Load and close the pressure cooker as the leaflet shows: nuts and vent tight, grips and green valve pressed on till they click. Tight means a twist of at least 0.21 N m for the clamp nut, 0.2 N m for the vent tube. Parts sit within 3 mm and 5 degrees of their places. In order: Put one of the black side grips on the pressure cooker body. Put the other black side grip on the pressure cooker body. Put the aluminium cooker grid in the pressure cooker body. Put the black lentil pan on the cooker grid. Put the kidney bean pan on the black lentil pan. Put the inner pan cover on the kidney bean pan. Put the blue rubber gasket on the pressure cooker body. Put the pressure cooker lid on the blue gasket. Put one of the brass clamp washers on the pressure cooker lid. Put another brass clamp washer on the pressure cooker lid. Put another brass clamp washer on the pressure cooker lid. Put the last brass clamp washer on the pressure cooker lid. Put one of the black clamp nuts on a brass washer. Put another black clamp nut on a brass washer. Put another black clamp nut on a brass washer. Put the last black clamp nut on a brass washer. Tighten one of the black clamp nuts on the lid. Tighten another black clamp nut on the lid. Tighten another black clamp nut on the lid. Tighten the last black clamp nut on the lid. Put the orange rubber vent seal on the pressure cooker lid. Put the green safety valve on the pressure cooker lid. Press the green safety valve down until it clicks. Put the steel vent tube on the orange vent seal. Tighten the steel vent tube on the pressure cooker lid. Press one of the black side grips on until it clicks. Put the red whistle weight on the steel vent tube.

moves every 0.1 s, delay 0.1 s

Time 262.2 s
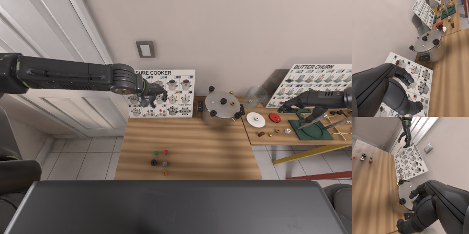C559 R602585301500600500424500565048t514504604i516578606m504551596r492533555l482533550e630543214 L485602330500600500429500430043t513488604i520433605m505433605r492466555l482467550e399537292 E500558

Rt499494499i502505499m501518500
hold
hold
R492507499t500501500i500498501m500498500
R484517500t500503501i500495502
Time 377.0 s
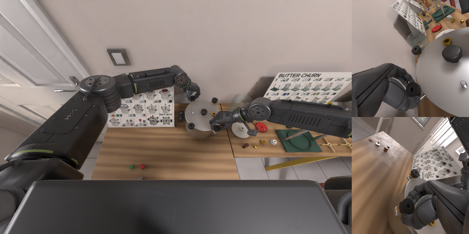C559 R555630311502600500407502537025t512522604i520561605m505559604r492534551l483533546e628554261 L528629360497600500407497464026t514478604i520439605m505440605r492466552l483467547e448569309 E500558

R497498498501516502500t500499500i500500499m500499500 L500497498500517497500t499500500i500499500m500499500
R497499498501487501500i500501500m500501500 L499498498500486499500t499500500m500498500l500500501e490494501
R498499499501464500500t501499500i500502500m500502500e496500511 L498498499500463500500t499500499i500498500m500497500
R498499500501449500500t501499500i500503500m500502500 L498499497500448500500t499500499i500497500m500497500
R498498500500441500500t501498500i500502500m500502500 L499500496500442499500t500501500i500497500e483490502
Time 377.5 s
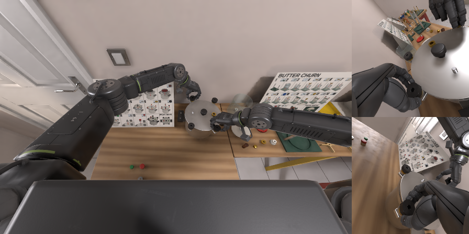C559 R555630311501600500414501552029t511520604i520562605m505561605r492534552l482533547e628556258 L528629360498600500402499481030t513480604i520438605m505438605r492466553l482467548e450570309 E500558

R497498500500437501500 L500500496500439498500t500501500e494504499
R497498500500432501500t500498500 L500499497500434498500t500503500l500500501
R497498499500429501500t500499500i500498500m500499500e472506549 L500498499501429498500t500502500i500503500m500501500r500500501
R497498499499426501500i500499500r500500502l500500501 L500497500502425499500i500503500
R498498499499432500500t501501500i499497500m500497500r500500504l500500503e466499549 L500497500502431499500t500499500i500503500m500503500r500500502l500500502e546502498
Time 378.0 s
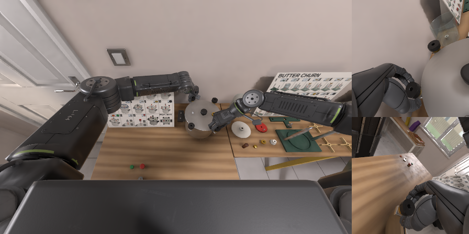C559 R555630312501600501405501469033t512517604i520563605m505562605r492534552l482533547e622558271 L528629359499600498449498414034t513482604i520435605m505436605r492466553l482467548e448570309 E500558

R498498499499454500500t501503500i499499500m500499500r500500503 L500498499502453500500i500501500m500501500
R499498499500483499500t500499500e488493516 L499498498502483500500t500494500i500502500m500502500r499500500l501500500
R499499498500520499500t500500501 L498499498501519501500t500498500i500503500m500503500r500500501l500500501
R500499498500548499500t500506499i500497499m500497499r500500499l500500499e522494472 L498499498500547501500t500498500i500501500m500501500l500501500e469493503
R500500498500565500500t501513497i500493499m500494498r500500497l500500498 L498500499500565501500t500492498i499503499m500503499r500500499l500500499
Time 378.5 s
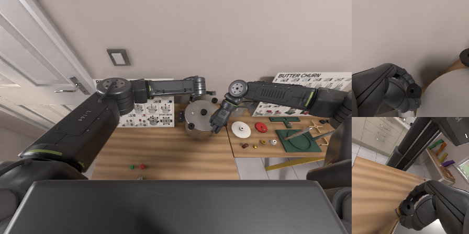C559 R554630311500600501433500425031t512518604i520562605m505561605r492534555l482533550e615557282 L528629359501600500500500400029t513481604i520439605m505440605r492466555l482467550e457570309 E500558

R500499499500571501500t502516496i499492499m500492498 L498500498500571500500t501486497i499506499m500506498r500500497l501500498e469490503
R500499498500570501500l501500498 L498498499500570499500t500487497i499507499
R500499498500568501500i499492499r500500498l501500498 L498498500500566498500t500487497i500509499m500509498r500500498l501500498
R500499498501564501500m500493498r500500498 L498497501500563498500r500500498l500500498
R499499497501562502500i499491498r500500498l500500498 L499498501500561498500i499510498m500510497r500500498l500500498
